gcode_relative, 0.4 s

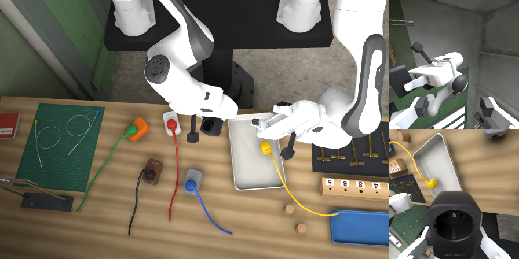R 647 11 202, 0 43 -90, -27 -87 -41, 50. L 683 157 274, 0 -87 50, 0 50 87, 76. Camera 1069 50 1083, -39 -10 -92, -4 100 -9

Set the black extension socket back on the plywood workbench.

T1 G91 G1 X-0.7 Y-8.1 Z-51.9 A-12.9 B-2.6 C-8.3 S39.8
